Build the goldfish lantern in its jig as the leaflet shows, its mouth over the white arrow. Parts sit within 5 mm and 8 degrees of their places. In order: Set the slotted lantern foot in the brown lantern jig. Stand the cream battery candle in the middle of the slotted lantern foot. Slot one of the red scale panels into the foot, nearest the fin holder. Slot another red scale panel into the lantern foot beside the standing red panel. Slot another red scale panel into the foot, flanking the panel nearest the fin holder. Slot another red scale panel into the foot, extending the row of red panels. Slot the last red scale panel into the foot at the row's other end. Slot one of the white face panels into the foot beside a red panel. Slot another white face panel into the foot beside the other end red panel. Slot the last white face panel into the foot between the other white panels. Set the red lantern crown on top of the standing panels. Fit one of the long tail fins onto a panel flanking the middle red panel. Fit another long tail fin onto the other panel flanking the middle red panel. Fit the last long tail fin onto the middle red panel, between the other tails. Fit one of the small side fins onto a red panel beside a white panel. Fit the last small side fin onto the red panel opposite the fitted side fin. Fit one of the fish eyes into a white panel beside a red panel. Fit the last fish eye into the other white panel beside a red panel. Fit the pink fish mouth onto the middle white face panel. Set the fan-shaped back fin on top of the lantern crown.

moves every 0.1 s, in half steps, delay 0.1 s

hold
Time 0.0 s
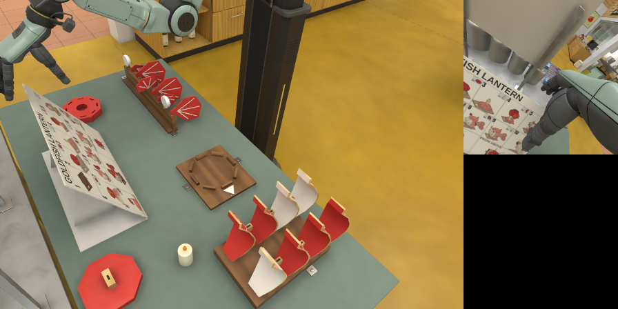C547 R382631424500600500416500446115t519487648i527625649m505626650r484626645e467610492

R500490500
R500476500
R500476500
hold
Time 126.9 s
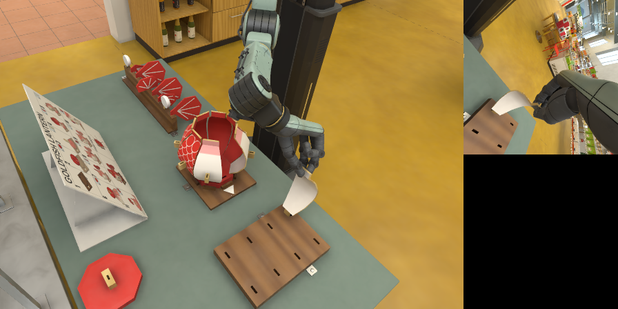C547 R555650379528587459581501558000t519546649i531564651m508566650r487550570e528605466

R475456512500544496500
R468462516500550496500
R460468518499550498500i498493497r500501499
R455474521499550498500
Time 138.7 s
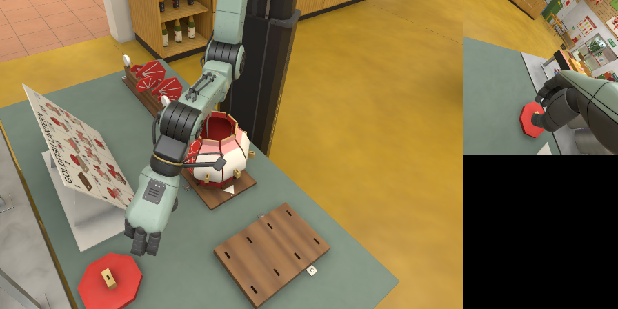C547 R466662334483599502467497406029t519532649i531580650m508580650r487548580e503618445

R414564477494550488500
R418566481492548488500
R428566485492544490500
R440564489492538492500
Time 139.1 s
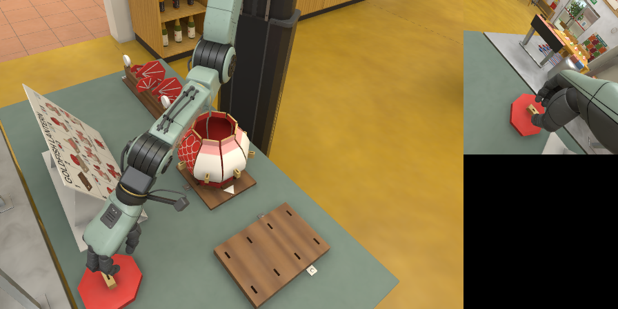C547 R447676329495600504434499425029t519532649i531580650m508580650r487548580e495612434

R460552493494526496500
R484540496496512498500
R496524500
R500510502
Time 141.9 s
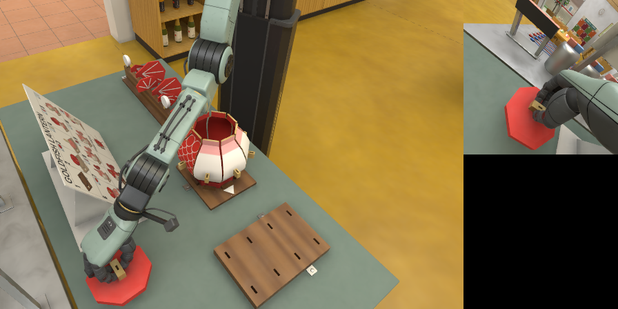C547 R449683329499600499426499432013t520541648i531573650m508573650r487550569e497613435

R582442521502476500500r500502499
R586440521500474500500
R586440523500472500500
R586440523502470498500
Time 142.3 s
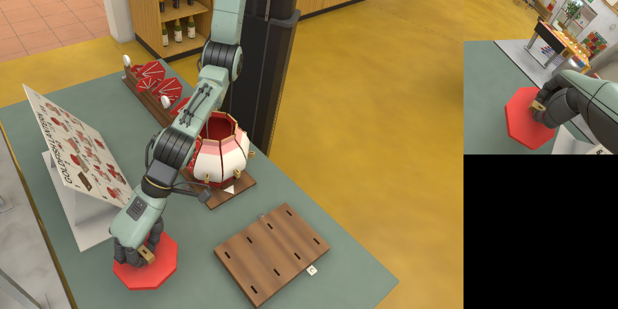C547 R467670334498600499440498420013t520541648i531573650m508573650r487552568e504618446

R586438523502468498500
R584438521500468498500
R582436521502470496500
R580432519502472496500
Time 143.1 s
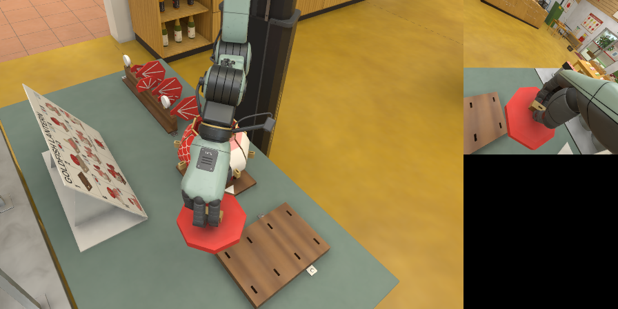C547 R504643344500600499477499403013t520541648i531573650m508573650r487552568e510621454

R597462532502482498500
R599466534502484498500
R599472534502484498500
R599476536502484500500
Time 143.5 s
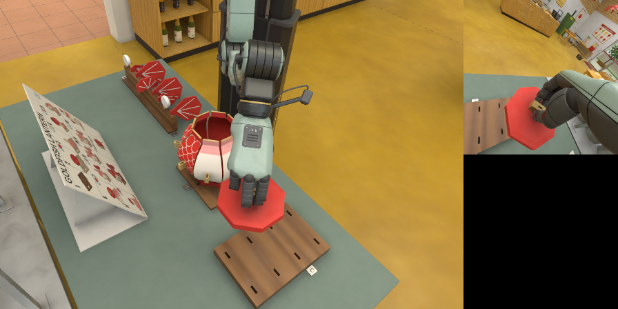C547 R523635350500600499489499401013t520541648i531573650m508573650r487552568e513621455

R599478536502484500500t501514496
R601480536502484498500
R599482536502484498500
R593488536502484500500
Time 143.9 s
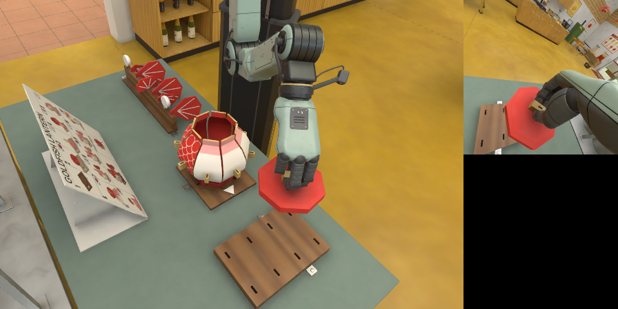C547 R544630358500600499501499400013t520541648i531573650m508573650r487552568e518621456

R570498527502488500500
R546504517500494498500
R520506508
R504504502
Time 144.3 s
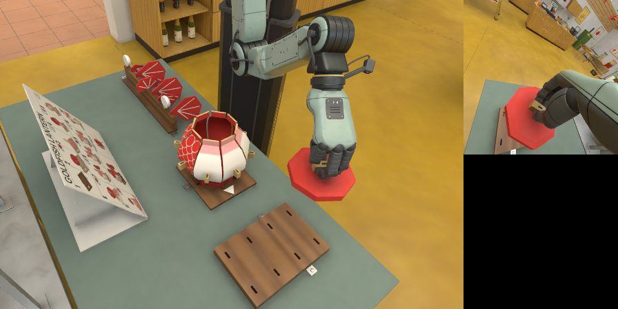C547 R560629364499600500510500400013t520541648i531573650m508573650r487552568e521621457

hold
hold
B500500499
B500500493
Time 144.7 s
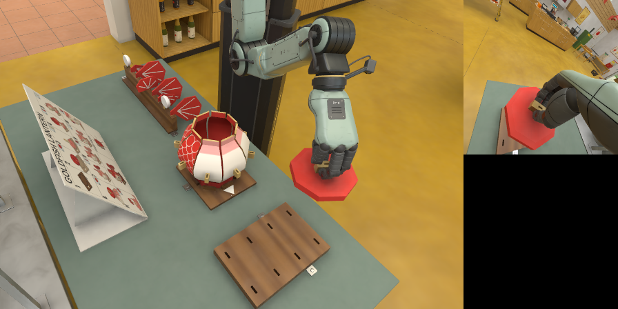C547 R561630365500600500510500400013t520541648i531573650m508573650r487552568e521621458

B500500483
B500500472
B500500462
R498500498 B500500453
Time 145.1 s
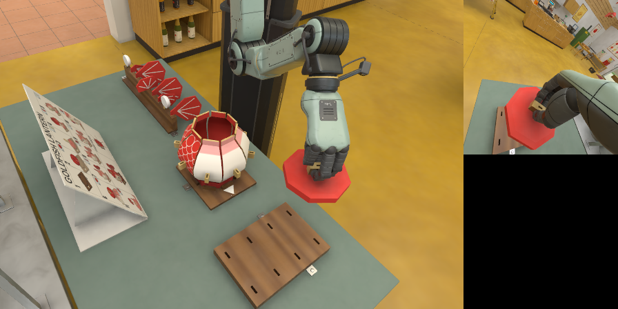C547 R555630363500600500505500400013t520541648i531573650m508573650r487552568e519621458

B500500447
R498500500 B500500442
B500500439
B500500438
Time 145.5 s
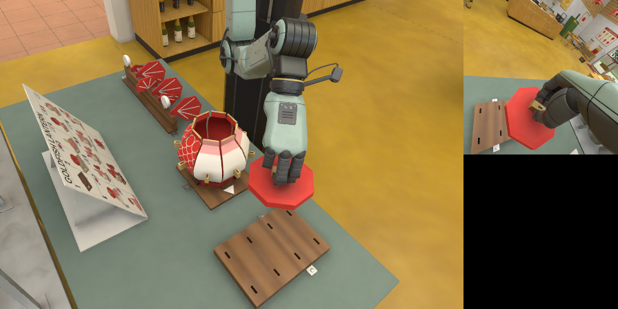C547 R533630359500600500489500401013t520541648i531573650m508573650r487552568e513621458

B500500439
B500500442
B500500446
B500500452
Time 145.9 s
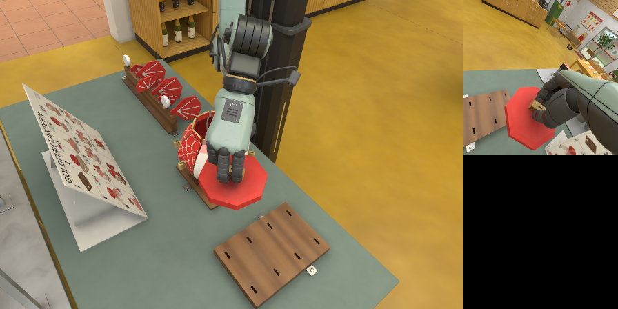C547 R507630359500600500471500404013t520541648i531573650m508573650r487552568e506621460

B500500460
B500500470
B500500479
R503498501 B500500490
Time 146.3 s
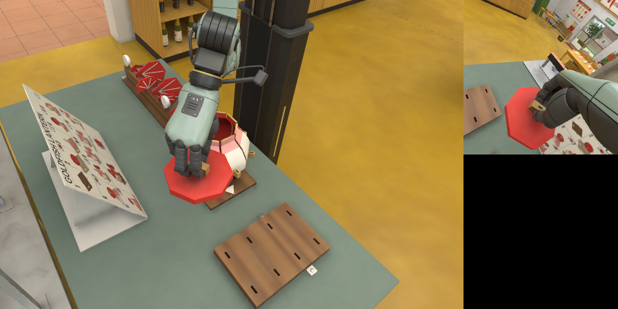C547 R490630361500600500459500409013t520541648i531573650m508573650r487552568e502621462

R504498500 B497500495
R502500499 B489500491
B480500482
Rt500514496i499492497m500493498 B470501473
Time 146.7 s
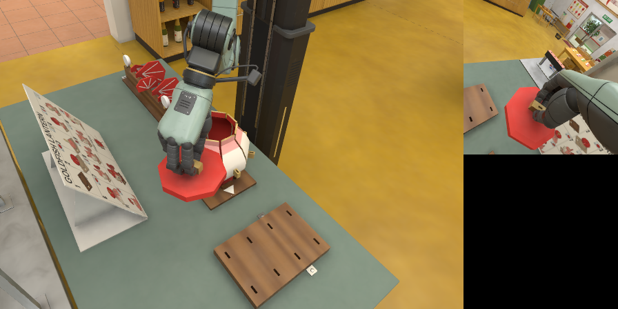C547 R487630364500600500455500410013t520541648i531573650m508573650r487552568e504621465

R503496505 B461501465
B454502460
B449502454
B445503450
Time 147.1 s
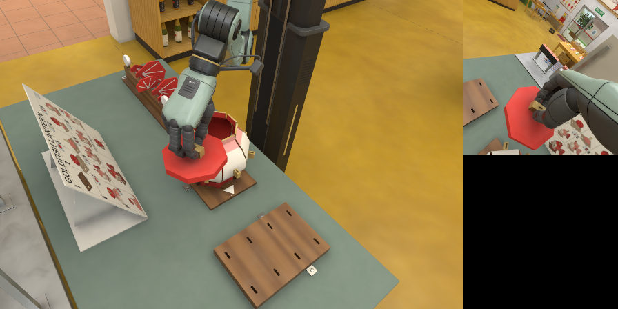C547 R488630376500600500447500415013t519540648i531572649m508573650r487552568e513621474

B442503448
B441503448
B442503448
R500500500 B445503450
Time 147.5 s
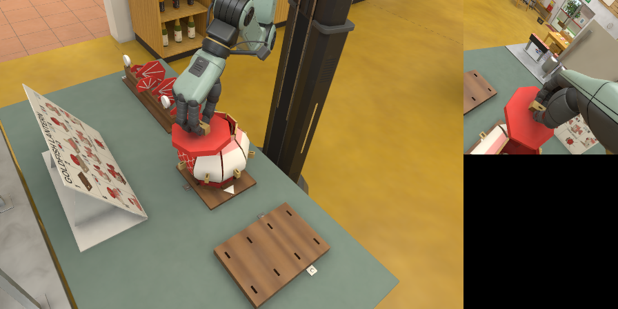C547 R492630398500600500433500426013t519540648i531572649m508573650r487552568e536621491

B448502455
B454502460
B461502465
R498500499 B469501472
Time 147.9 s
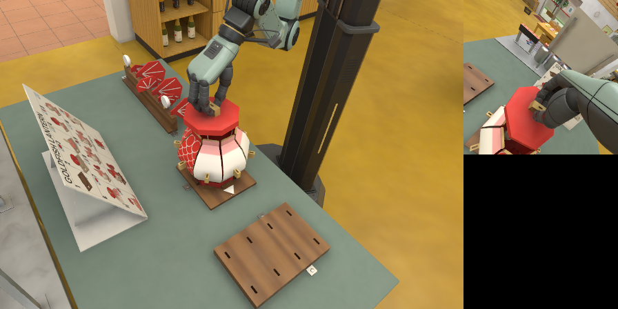C547 R497630412500600500424500435013t519540648i531572649m508573650r487552568e550621498

B479501482
B488500490
R497502498501498498500
hold
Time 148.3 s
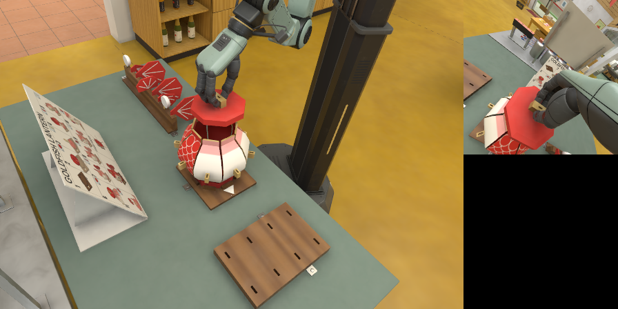C547 R501629419499600500420499440013t519540648i531572649m508573650r487552568e559621502

R498500499t502515496m499492497
hold
hold
hold
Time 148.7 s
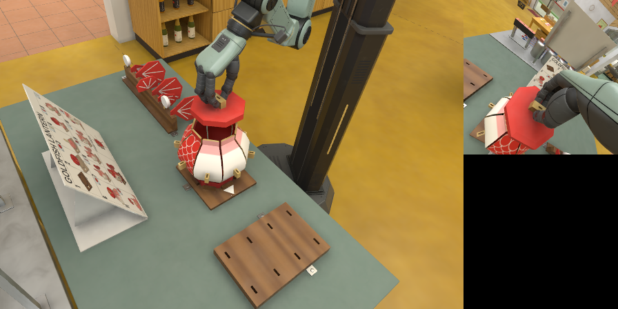C547 R500630419500600500421500439013t519540649i531572649m508573650r487552568e559621501

hold
hold
R490476497500498500500
R482460492501496503500
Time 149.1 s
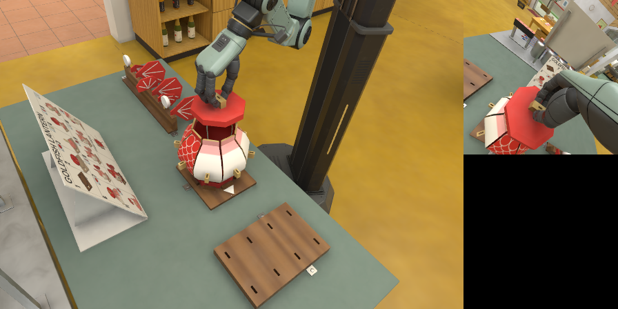C547 R500630419500600500421500439013t519540649i531572649m508573650r487552568e559621501

R470490484501494503500
R468532483501494503500
R492556498499498502500
R522564513497504501500
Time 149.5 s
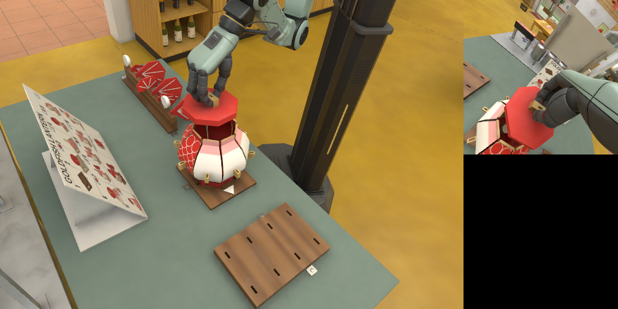C547 R494630416498600501423499436013t519540649i531572649m508573650r487552568e556620499

R528556516497506501500
R516540509
R503522502
R498508499
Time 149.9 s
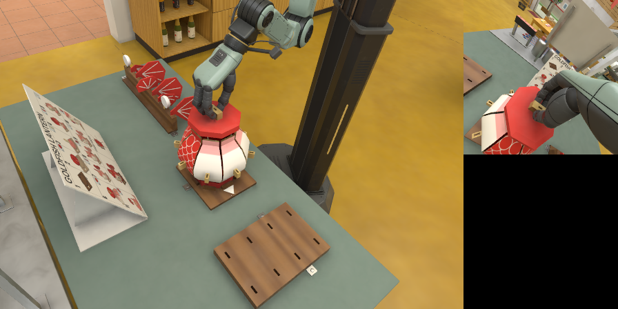C547 R498640419498600500421498438013t519540649i531572649m508573650r487552568e561622506

R498502499
hold
hold
hold
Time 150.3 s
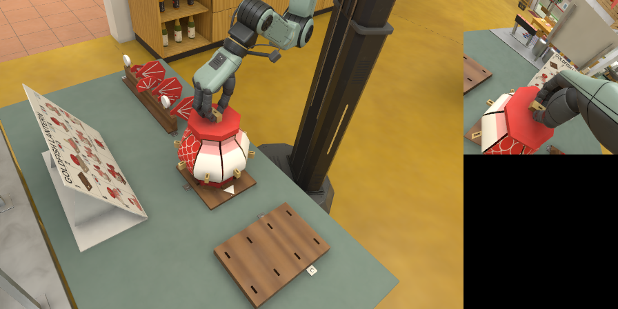C547 R498641418498600500421498438013t519540649i531572649m508573650r487552568e561622506

R501504498504502500500
R502506497509506501500
R502504497
R503502499503502499500
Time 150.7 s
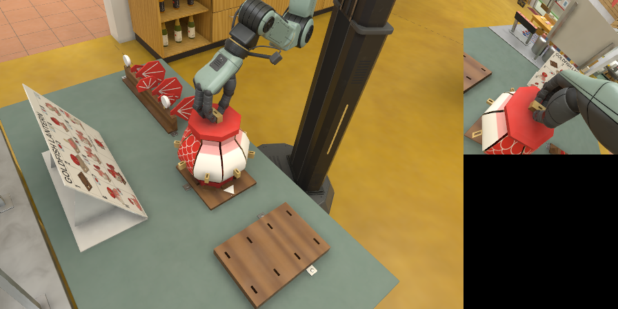C547 R498642418498600503420500440013t519540649i531572649m508573650r487552568e561622504

R502502501
R500502500
hold
hold
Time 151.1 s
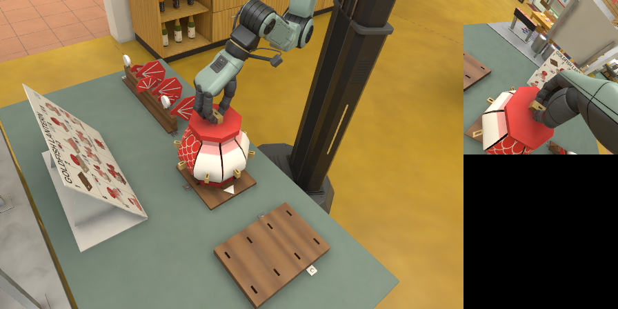C547 R499643418498600504420501441013t519540649i531572649m508573650r487552568e561622504

hold
R500500500t503515495m500492496
R497502501
R497506501
R498510499
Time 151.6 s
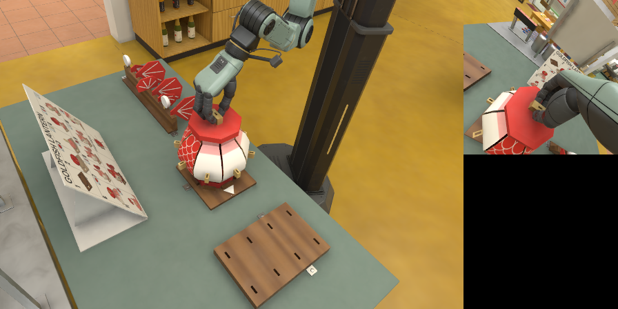C547 R499643418498600504420501441013t520540649i531573649m508572650r487552568e561622504

R500512500
R502512501
R502512501
R500510500
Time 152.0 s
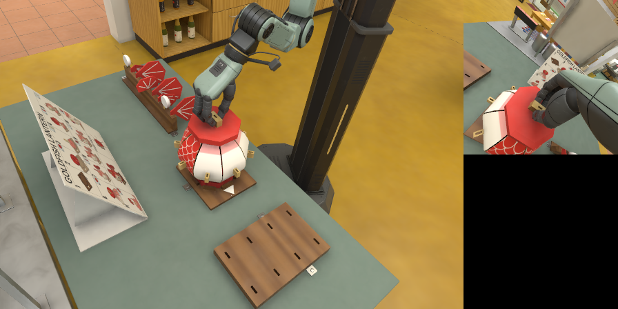C547 R498645418498600504420501441013t520540649i531573649m508572650r487552568e561622505

R498506499
R500504500
hold
hold
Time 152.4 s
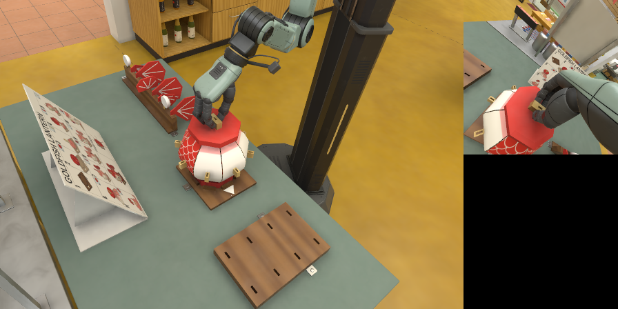C547 R498647418498600504420501441013t520540649i531573649m508572650r487552568e562622506

Rt501511497i499495499m500495498
R500498500t500504499i500498499m500498499
Rt500499500i500500499m499500500
R500500500i500501500m500501500
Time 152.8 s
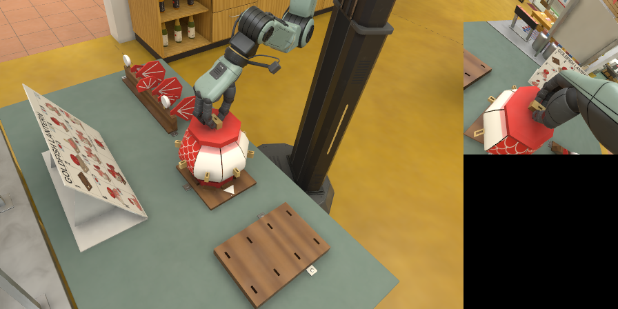C547 R498647418498600504420501441015t520539649i531573649m508573650r487552568e562622506

R500502500
Rt500499500i500501501m500501500
Rt500497500i500503500m500503500
Rt500493500i500506500m500506500r500498503
Rr500497507
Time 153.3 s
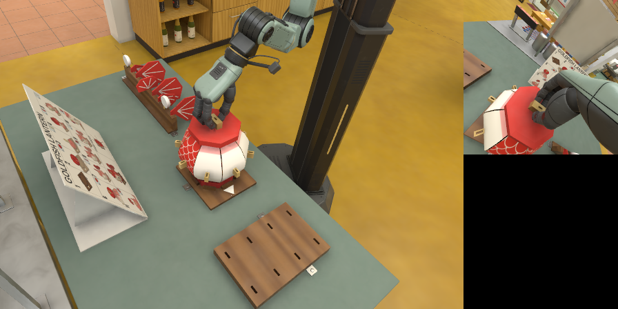C547 R498647418498600504420501441019t520537649i531575650m508575650r487552568e562622506

Rt500497500i500502500r500497508
Rr500499507
R500486500r500499505
R500466500t500502500m500499500
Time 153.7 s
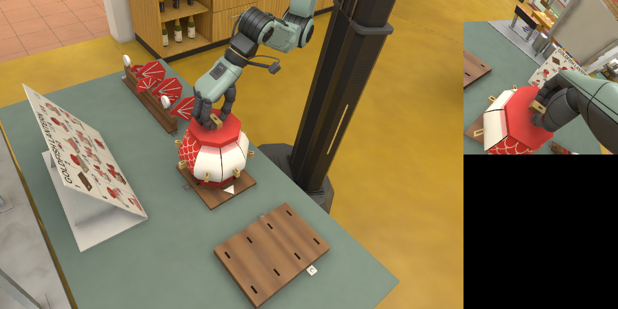C547 R498647418498600504420501441029t520532649i531580650m508580650r487549576e562622506

R488460521498508499500t500505500i500497500m500495500r500500502
R470468552497520498500t500506500i500496500m500495500
R458476575495528497500t500505500i500496500m500494500
R453480588495532497500t500504500i500496500
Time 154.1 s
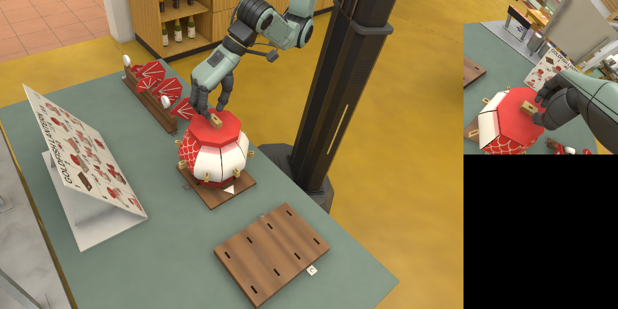C547 R494639425500600502414501449019t520537649i531576650m508575650r487548580e561622507

R451488594495536497500t500502499i500499500m500498499
R451492592494538499500t499500500m500499500
R451496592494538499500
R450500593493538500500t500504499i499498499m500498499r500500499
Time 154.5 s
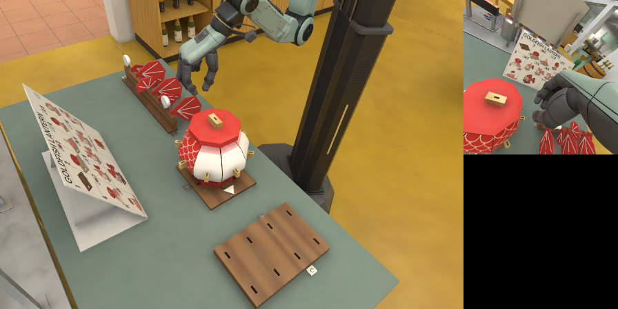C547 R485637443502600497405501470014t520540648i531575650m508572650r487549580e562623512

R450508593490538501500t501510497i499495499m499495498r500500496
R451518594487540502500t501510497i499495499
R453528591485544505500r500500496
R457538588485546505500t499493502i501502501m500504501r500500503
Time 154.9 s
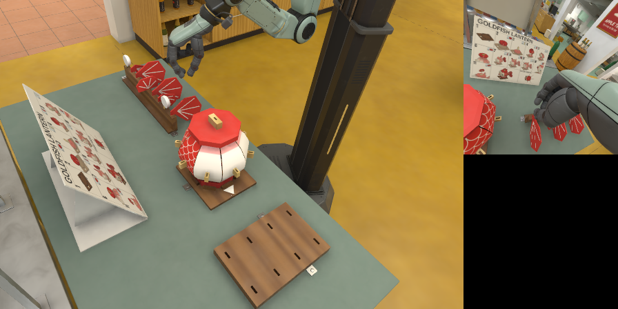C547 R473639465499599486400500503001t520548646i530570649m508568648r487549576e568623519

R458540587487548506500t499491503
R457540589487550506500
R455540587490552506500
R456542586491554504500
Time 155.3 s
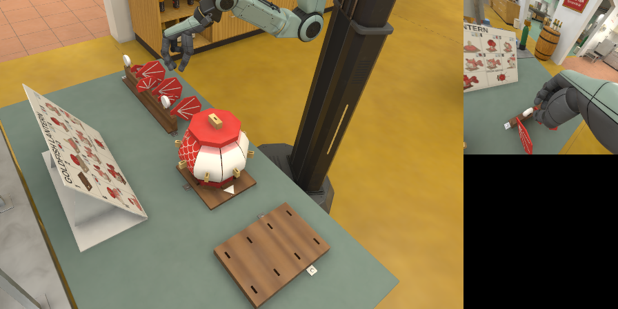C547 R464646482491597478406499535012t519541648i531572650m508572649r487549579e572623521

R458550580490552506500
R457558572489550510500
R464564560490544513500
R471566546491536511500
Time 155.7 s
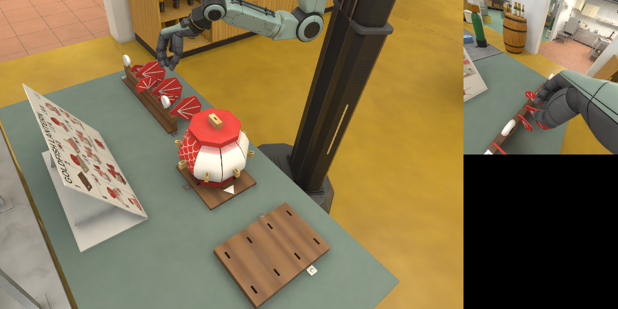C547 R453659501476594475429501571013t519540649i531572650m508572649r487549579e572623521

R482556527495522509500
R491540511499510506500
R497524501
R498512499
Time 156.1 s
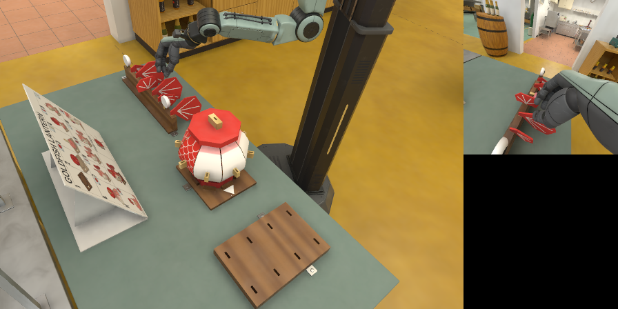C547 R449669506468591475440500580013t519540649i531572650m508572649r487549579e572623521

hold
hold
R501514498
R499530497
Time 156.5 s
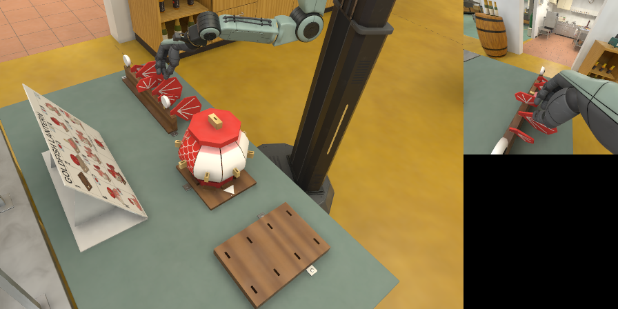C547 R449670506467591475440500580013t519540649i531572650m508572649r487549579e572623521

R498538499
R498538499t500502500i500499500
R498528499t500506500i500496500m500496500
R500514500
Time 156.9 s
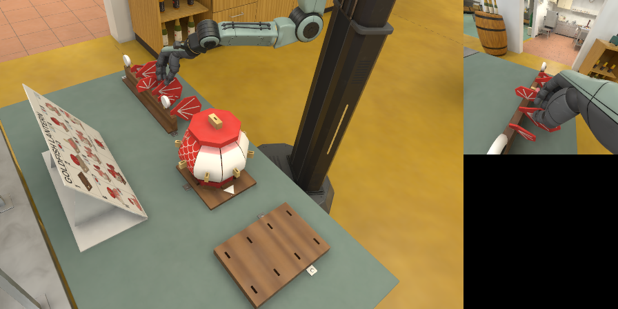C547 R449678506467591475440500580012t519541649i531572650m508572649r487549579e572623521

R500506500t500505500i500495500m500496500
R500506500t500505500i500495500m500496500
R500504500t500505500i500495500m500496501
R500504500t500501499i499499499m500501500
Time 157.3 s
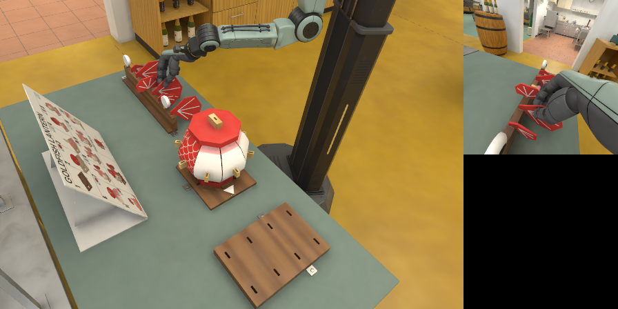C547 R449680506467591476440500580002t519546649i531567650m508567650r487549579e572623521

Rt501507497i499497498m500499498r500500499
Rt501513495i498495498m500496497r500500496
Rt501516495i498493498m500493497
Rr500500496
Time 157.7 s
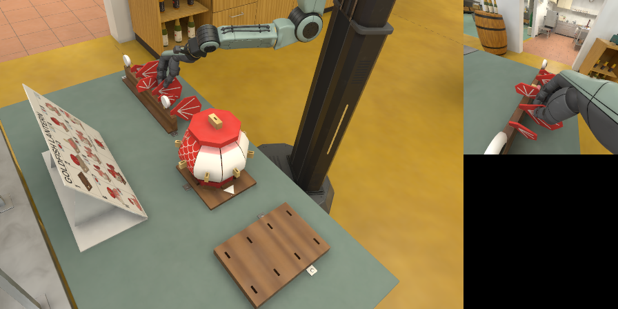C547 R449681506467591476440500580000t520548648i531567650m508567649r487549578e572623521

R500498500t501514495i499492497r500500497
R500486500r500500497
R500472500r500501497
R499464497501498498500
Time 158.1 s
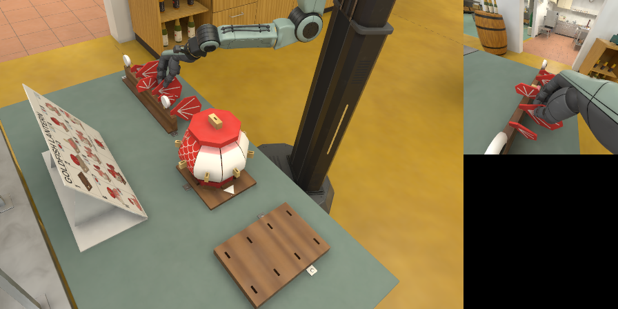C547 R448679506467591476440500580000t520548648i531566650m508567649r487549573e572623521

R499458490503492499500r500501497
R498442471505480499500
R498426452506466497500r500501497
R496420440506454497500
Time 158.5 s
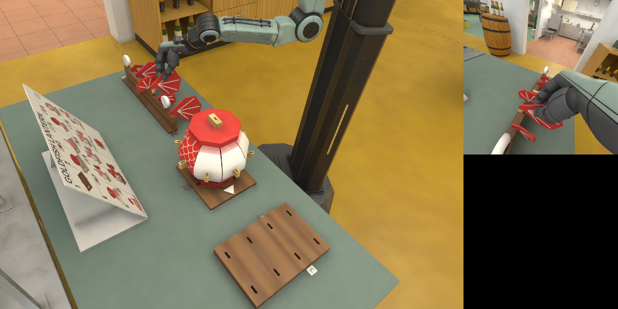C547 R449669503470592475434498575000t520548648i531566650m508567649r487550570e572623521

R497422431508448498500
R498428425504446500500
R498438420500444500500
R498450417496444502500
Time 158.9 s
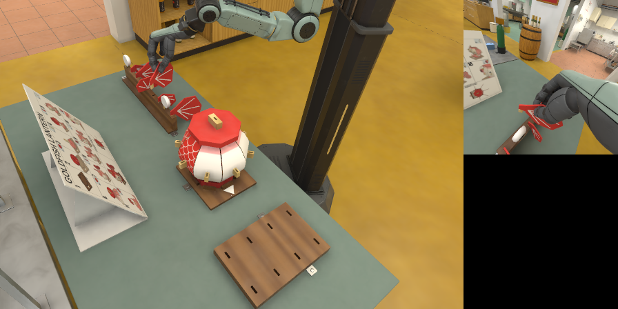C547 R449653488481594471411496546000t520548648i531566650m508567649r487551568e568623519

R498462417494444503500
R498474417493442500500
R498480417491442499500
R497486419490444497500
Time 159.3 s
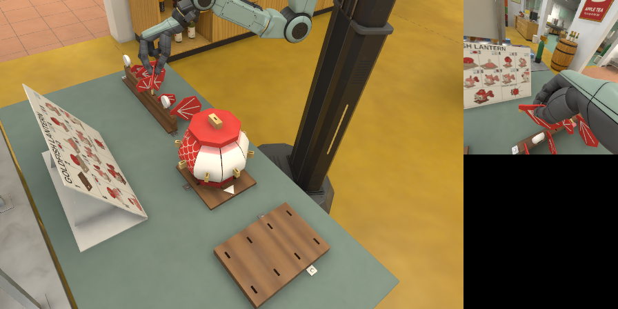C547 R449644469494593464400495505000t520548648i531566650m508567649r487551568e560623517

R498490420492444498500
R497494422497444498500
R497496426500444500500
R499500430502442501500
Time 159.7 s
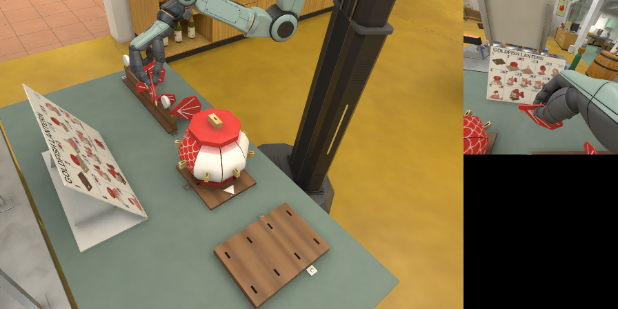C547 R449642451512592462407496463000t520548648i531566650m508567649r487551568e547620513

R504504435502444501500
R508512440502444504500
R509520445502444504500
R513526450501444503500
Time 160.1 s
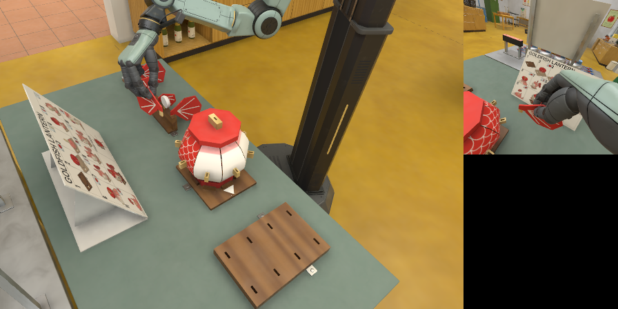C547 R451643436526593474435496424000t520548648i531566650m508567649r487551568e529613505

R516532454501444503500
R521542457501444503500
R523548460500448500500
R520544474500466500500
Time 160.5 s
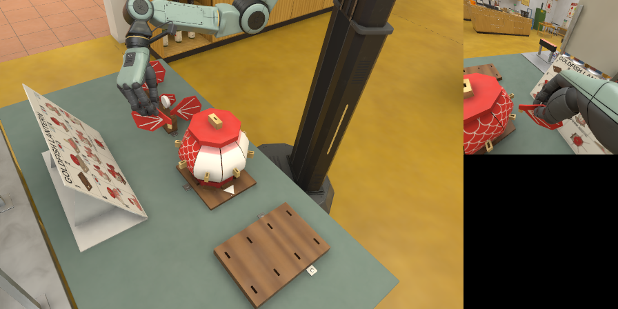C547 R455652427532594487473497404000t520548648i531566650m508567649r487551568e518606497

R514534488500484500500
R509520496499494502500
R504508500
hold
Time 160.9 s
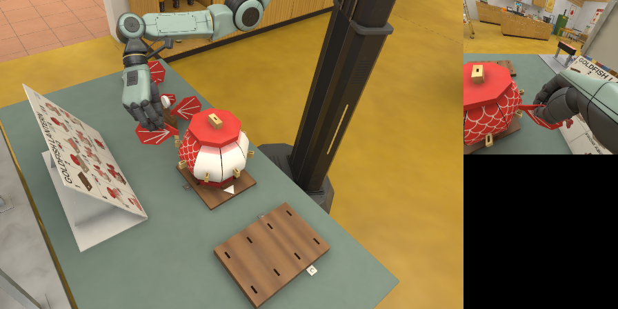C547 R458658424534594492485496401000t520548648i531566650m508567649r487551568e516604496

hold
hold
R503502502502506501500
R507502504503512499500
